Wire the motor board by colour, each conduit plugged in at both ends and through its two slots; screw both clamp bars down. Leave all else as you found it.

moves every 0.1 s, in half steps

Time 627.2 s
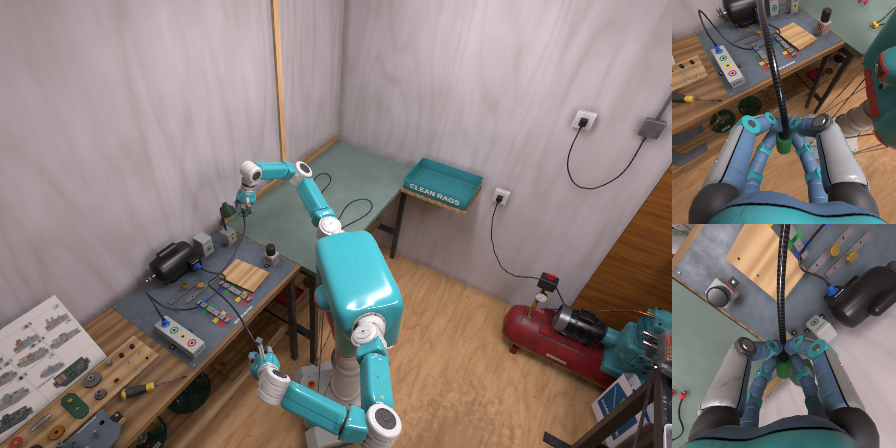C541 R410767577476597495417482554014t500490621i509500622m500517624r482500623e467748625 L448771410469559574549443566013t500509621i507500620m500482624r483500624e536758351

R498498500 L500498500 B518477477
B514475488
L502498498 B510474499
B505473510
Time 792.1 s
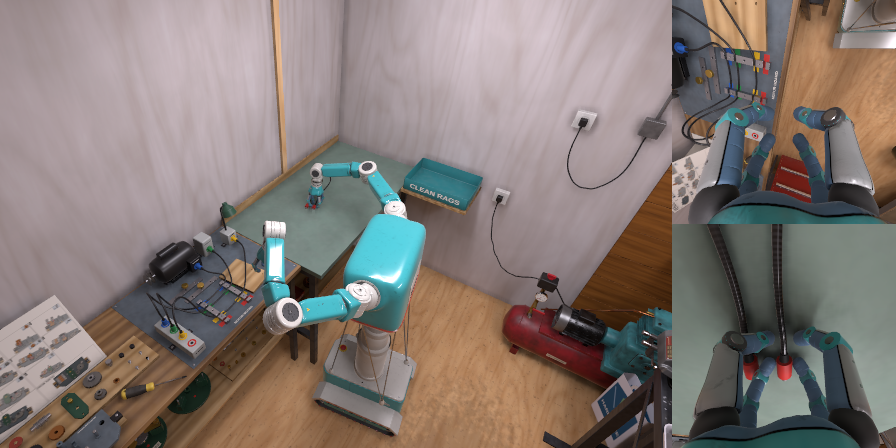C541 R485839687497600491549494413032t500477623i522500623m500523623r477500623e553770668 L444768497477597509590518539033t500523624i524500623m500476623r476500624e468743426

Rt500512500
R501506497m500495500r508500500
Rt500505495i490500493m500487492r514500492
Rt500519489i474500483m500468481r532500480
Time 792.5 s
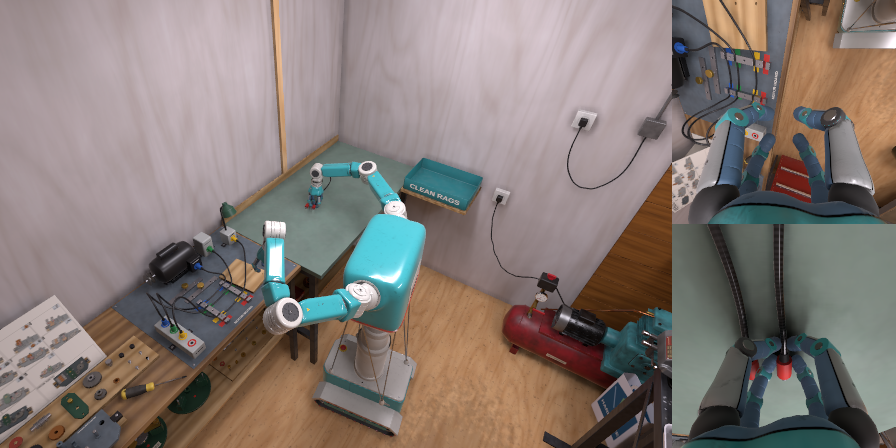C541 R485839687497600491549494413018t500487622i513500622m500519624r481500624e553770668 L444768497477597509590518539033t500523624i524500623m500476623r476500624e468743426

Rt500524483i467500474m500460471r540500470
Rt500523486i469500477m500462474r538500473
hold
hold
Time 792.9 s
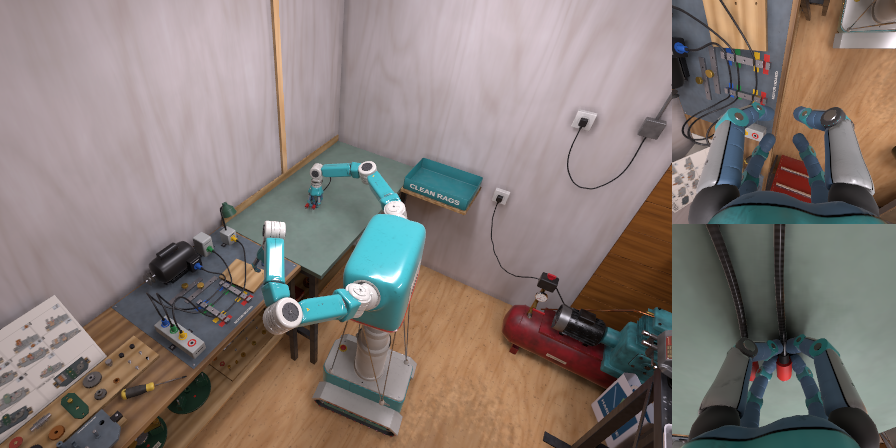C541 R485839687497599491549493413014t500490621i511500622m500518623r483500624e553770668 L444768497477597509590518539033t500523624i524500623m500476623r476500624e468743426

hold
hold
R504480498500504500500
R504456494503510501500
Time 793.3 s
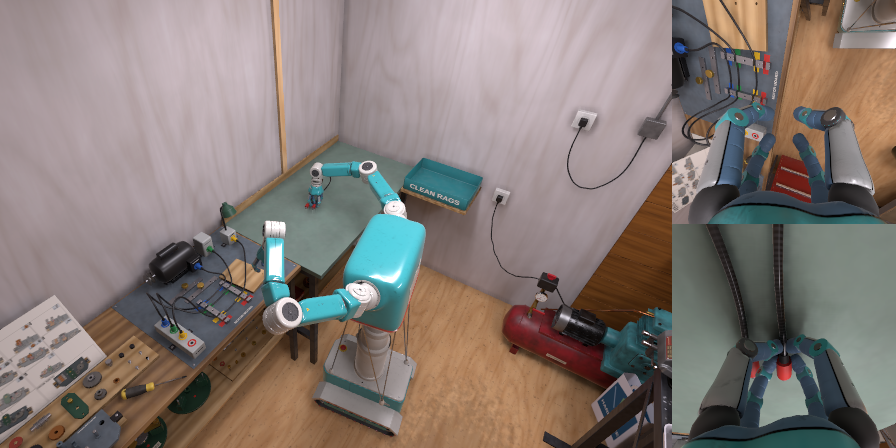C541 R485837687496600491547494412014t500490622i511500622m500518624r483500624e554770668 L444768497477597509590518539033t500523624i524500623m500476623r476500624e468743426

R506436482509532505500e532454504
R509428470515558509500e545442505
R512424460517574510500
R512424456520582511500
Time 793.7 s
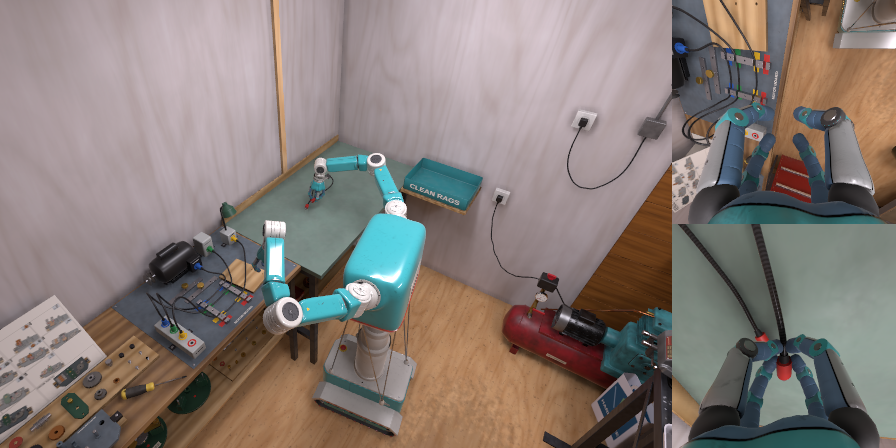C541 R486821680489599506504507400014t500490622i511500622m500518624r483500624e562759669 L444768497477597509590518539033t500523624i524500623m500476623r476500624e468742426

R512424456520586516500
R511422454518588523500
R512420456514588529500
R511420459513586536500e515464489
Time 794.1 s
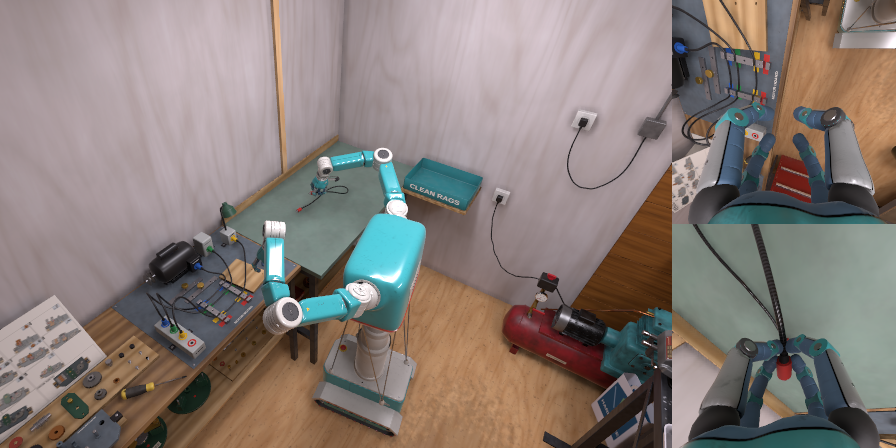C541 R488804671482594530441514421013t500491622i511500622m500518624r483500624e568750667 L444768497477597509590518539033t500523624i524500623m500476623r476500624e468742426

R511422459513584540500e512464488
R511422459510582544500
R510420461508578551500
R510420461508574555500
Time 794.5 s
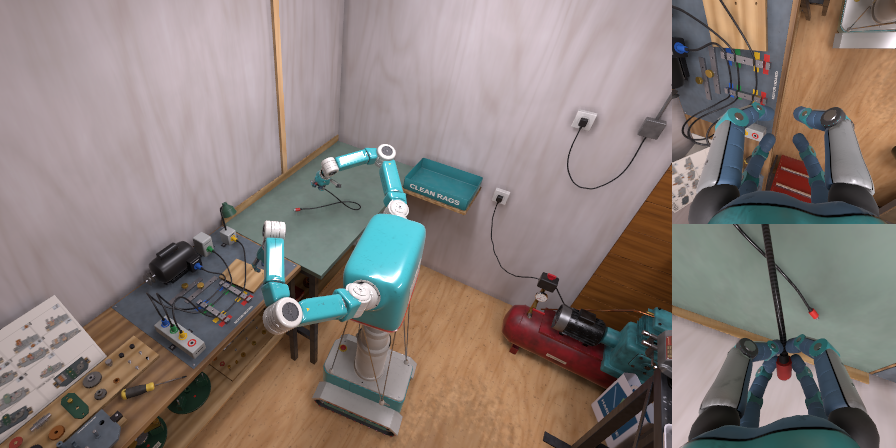C541 R490787663474582551405489469013t500491622i511500622m500518624r483500624e570744665 L444768497477597509590518539033t500523624i524500623m500476623r476500624e468743426

R511420459505572559500
R511420459504570561500
R509420459504564566500
R510420461503558568500e483468479
